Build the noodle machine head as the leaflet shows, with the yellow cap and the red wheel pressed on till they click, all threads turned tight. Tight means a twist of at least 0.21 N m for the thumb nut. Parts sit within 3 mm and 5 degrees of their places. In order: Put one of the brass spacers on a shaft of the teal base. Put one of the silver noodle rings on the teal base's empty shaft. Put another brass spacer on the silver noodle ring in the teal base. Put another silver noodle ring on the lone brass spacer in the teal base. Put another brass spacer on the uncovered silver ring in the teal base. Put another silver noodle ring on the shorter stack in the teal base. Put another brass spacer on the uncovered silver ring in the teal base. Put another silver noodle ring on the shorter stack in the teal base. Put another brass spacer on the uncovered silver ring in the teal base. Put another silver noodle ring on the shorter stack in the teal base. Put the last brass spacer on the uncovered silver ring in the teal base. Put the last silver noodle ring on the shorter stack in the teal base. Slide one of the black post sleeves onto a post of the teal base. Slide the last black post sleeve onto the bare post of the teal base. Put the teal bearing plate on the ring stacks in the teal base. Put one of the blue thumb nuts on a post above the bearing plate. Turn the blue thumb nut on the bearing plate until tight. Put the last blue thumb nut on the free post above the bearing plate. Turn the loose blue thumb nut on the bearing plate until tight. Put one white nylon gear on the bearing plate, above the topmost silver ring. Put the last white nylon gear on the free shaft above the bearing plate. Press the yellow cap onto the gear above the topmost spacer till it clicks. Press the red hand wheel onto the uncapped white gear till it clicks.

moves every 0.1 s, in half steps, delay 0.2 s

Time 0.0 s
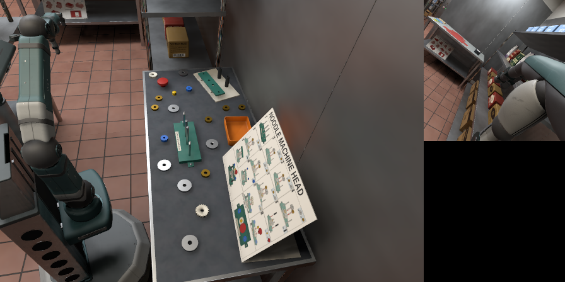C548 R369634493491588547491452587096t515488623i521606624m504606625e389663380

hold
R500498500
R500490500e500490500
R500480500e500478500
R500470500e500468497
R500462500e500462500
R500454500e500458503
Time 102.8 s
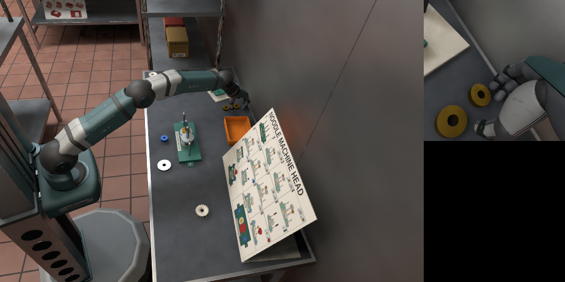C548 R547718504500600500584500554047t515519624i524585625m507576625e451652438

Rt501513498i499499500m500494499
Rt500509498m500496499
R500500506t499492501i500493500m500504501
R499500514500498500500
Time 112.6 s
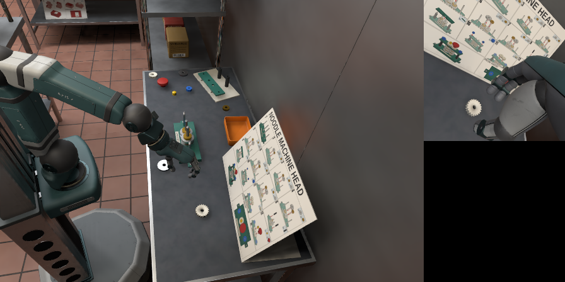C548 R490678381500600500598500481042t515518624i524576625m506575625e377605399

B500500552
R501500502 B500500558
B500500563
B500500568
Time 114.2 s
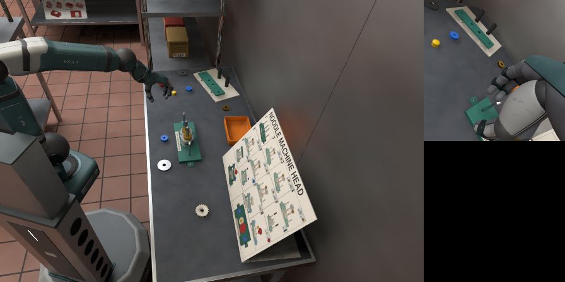C548 R458678471500600500580500560042t515518624i524576625m506575625e369605399

B500500563
B500500558
B500500552
B500500545
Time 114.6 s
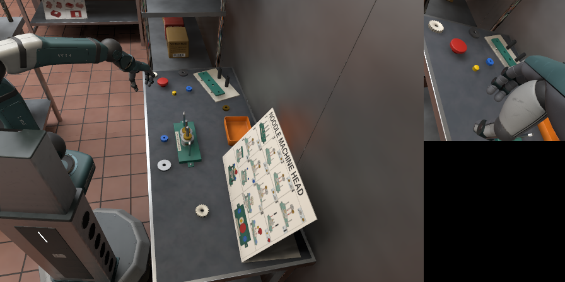C548 R439678487500600500566500576042t515518624i524576625m506575625e367605397

B500500539
B500500531
R500500500 B500500524
B500500516
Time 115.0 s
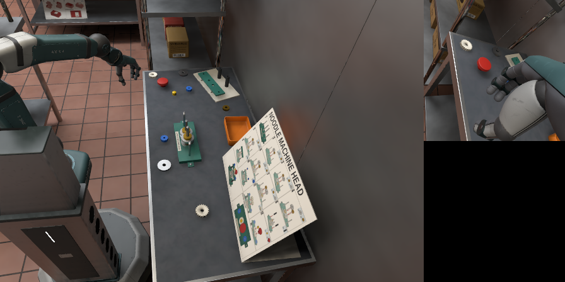C548 R425678495500600500554500584042t515518624i524576625m506575625e366605396

R502500499 B500500508
B504500502
B514500499
B527500499
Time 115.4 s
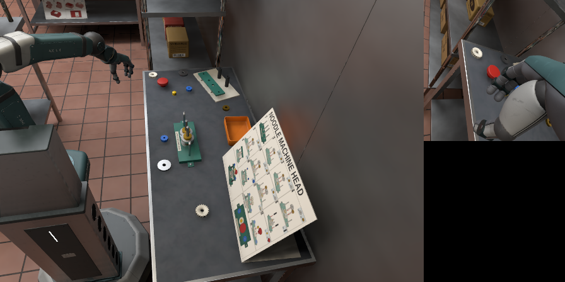C548 R419678498500600500549500587042t515518624i524576625m506575625e365605396

R500502506 B539500499
B549500499
B556500499
B560500500
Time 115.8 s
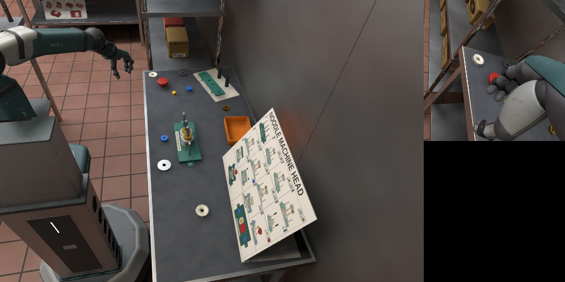C548 R417678508500600500550500587042t515518624i524576625m506575625e363605406

B561500500
B558500499
B552500499
B543500499
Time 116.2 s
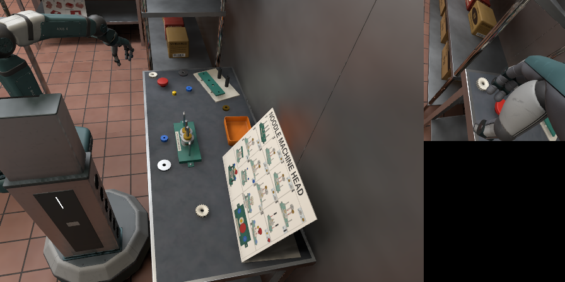C548 R412678533500600500550500587042t515518624i524576625m506575625e358605432

B532500500
B520500500
B507500498
R500498497 B500500488
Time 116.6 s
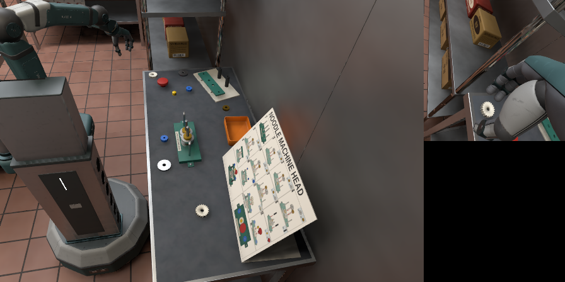C548 R409678553500600500550500587042t515518624i524576625m506575625e355605451

B499500472
R501500502 B500500455
B500500443
R502500499 B500500436
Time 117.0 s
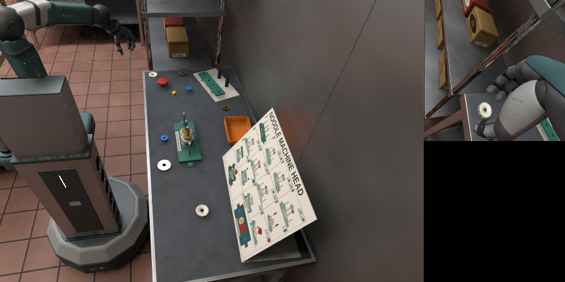C548 R413678552500600500553500585042t515518624i524576625m506575625e354605453

B500500435
R500500500 B500500438
B500500446
B500500459
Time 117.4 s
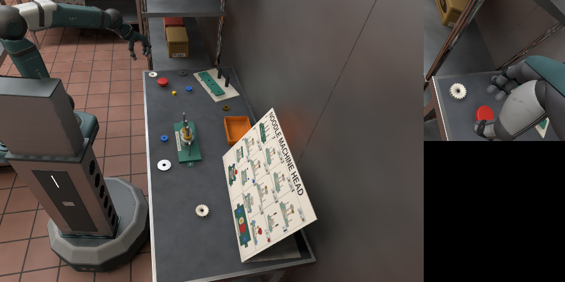C548 R432678541500600500568500573042t515518624i524576625m506575625e356605454

B500500476
R500500500
R498500501
hold
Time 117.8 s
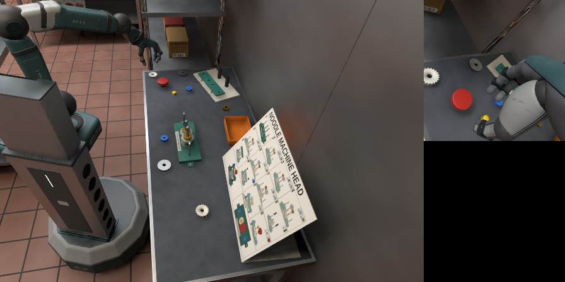C548 R443678531500600500577500564042t515518624i524576625m506575625e357605455

hold
hold
R514510517t500491500i500509500m500509500
R531522536500498500500t500488500i500511500m500512500
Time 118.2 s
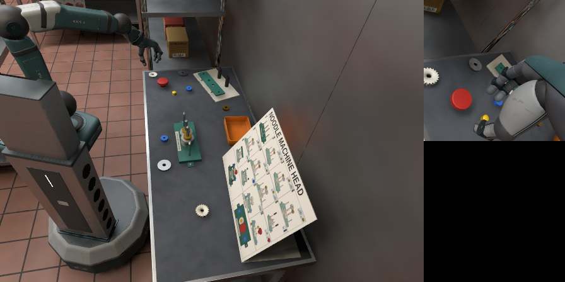C548 R443678531500600500577500564042t515518624i524576625m506575625e357605455

R547536555t500490500
R555540564500496500500
R557542569
R559544571502496499500
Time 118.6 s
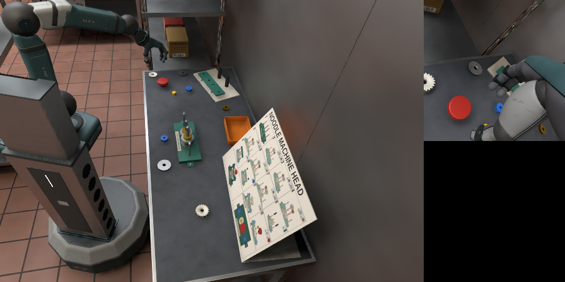C548 R449682539500600500576500565063t515508624i524586625m506586626e365604462

R560544570
R559544568502498499500
R560544570502498499500
R559544568502498499500
